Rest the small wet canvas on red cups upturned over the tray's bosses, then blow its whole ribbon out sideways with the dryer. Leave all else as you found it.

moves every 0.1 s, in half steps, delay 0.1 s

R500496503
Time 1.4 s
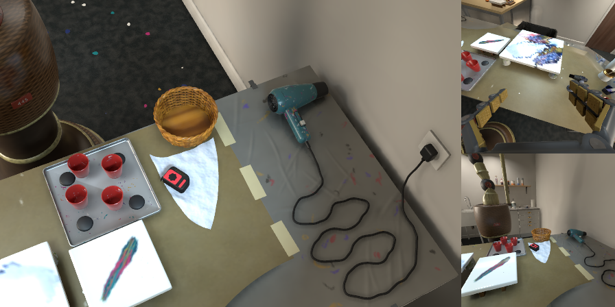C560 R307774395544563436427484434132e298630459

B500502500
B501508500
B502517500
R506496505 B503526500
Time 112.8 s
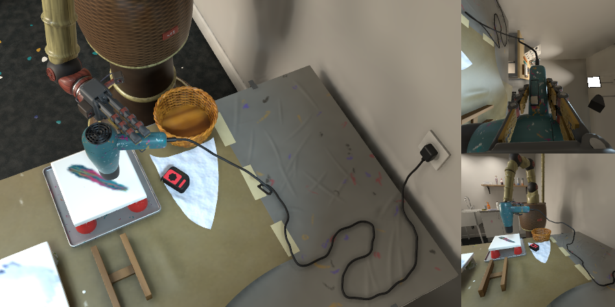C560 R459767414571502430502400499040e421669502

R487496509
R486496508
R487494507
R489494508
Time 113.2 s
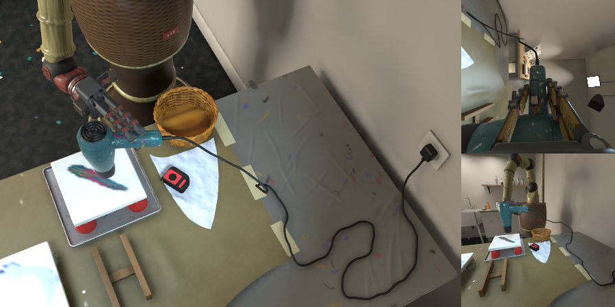C560 R456767415571502430502400499040e420669503

R489494508
R489494508
R487494509
R487496509
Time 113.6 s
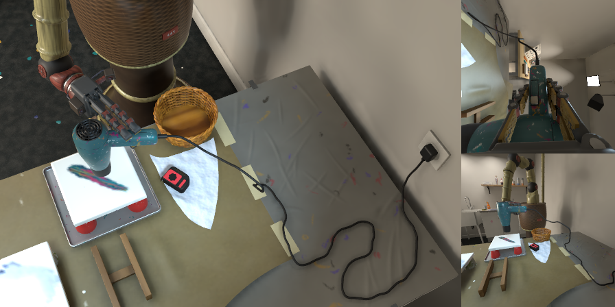C560 R454767416571502430502400499040e418669503

R489496508
R489494508
R489494508
R487494509
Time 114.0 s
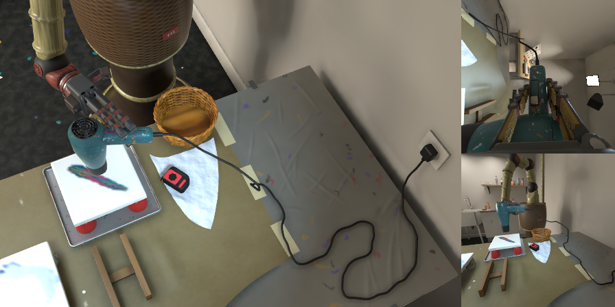C560 R451767417571502430502400499040e416669504

R487496509
R489496508
R489494508
R489494508
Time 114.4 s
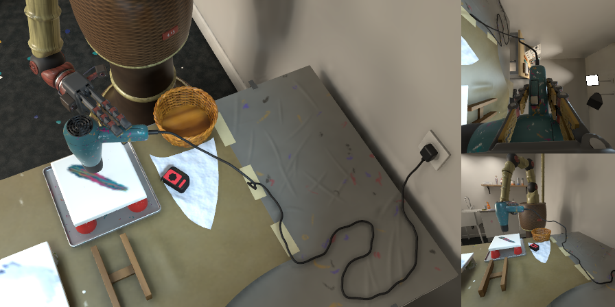C560 R448767419571502430502400499040e414669505

R487494509
R489496508
R489496508
R489494508
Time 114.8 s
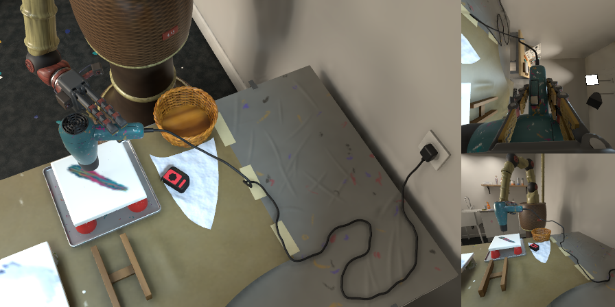C560 R445767420571502430502400499040e413669505

R487494509
R487494509
R489494508
R489494508
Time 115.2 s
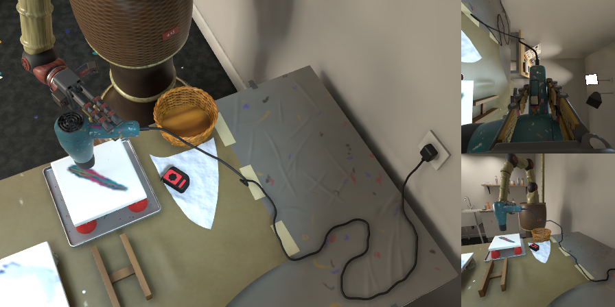C560 R443767421571502430502400499040e411669506

R489496508
R486496508
R487494507
R487494507
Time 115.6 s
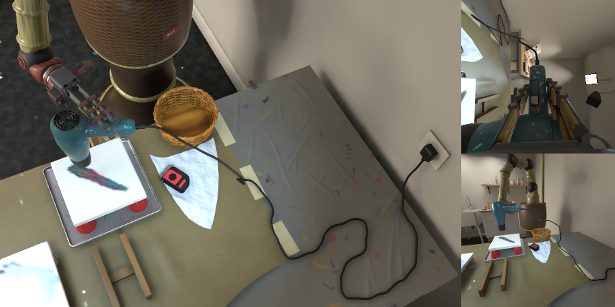C560 R440767422571502430502400499040e409669507

R489494508
R487494509
R487494509
R487496507
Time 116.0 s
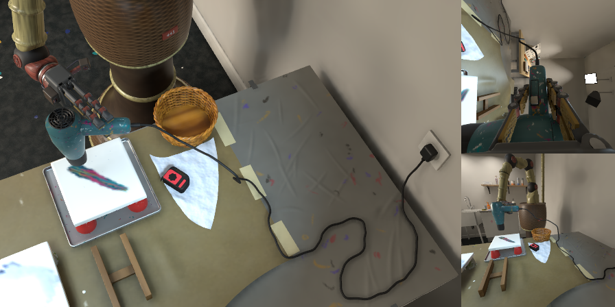C560 R437767423571502430502400499040e407669507

R487496507
R487494507
R489494508
R489494508
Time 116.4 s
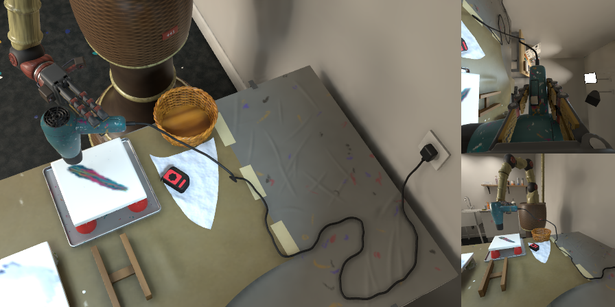C560 R434767424571502430502400499040e406669508

R489494508
R487494507
R490496507
R492496506
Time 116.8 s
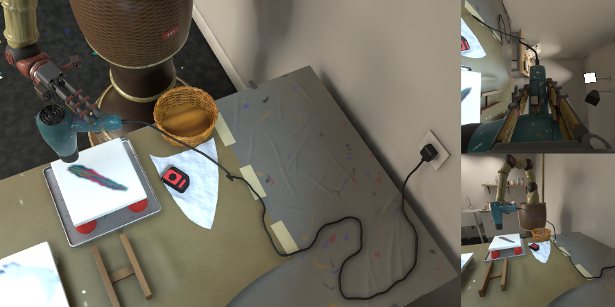C560 R432766425571502430502400499040e404669509

hold
R498494504
Re508504511
hold
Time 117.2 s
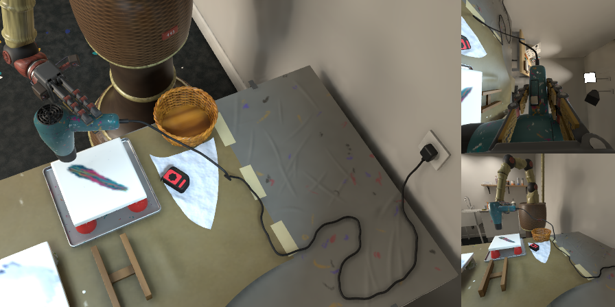C560 R431767426571502430502400499040e403669509

hold
R500486503
R501478502
R504468502
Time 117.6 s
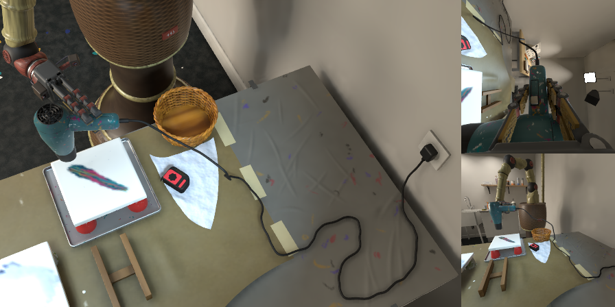C560 R431766426571502430502400499040e404669510

R507466503e513482511
R508472501e511486509
R510482500e508494501
R510488497e507500495
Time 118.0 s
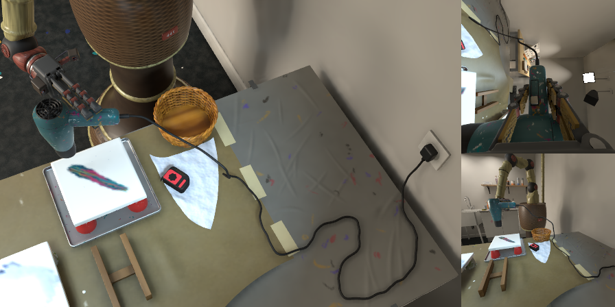C560 R432761425571502430502400499040e406665512

R512494499e507502495
R513496498e507502495
R513494498e507500495
R512494499e507500495
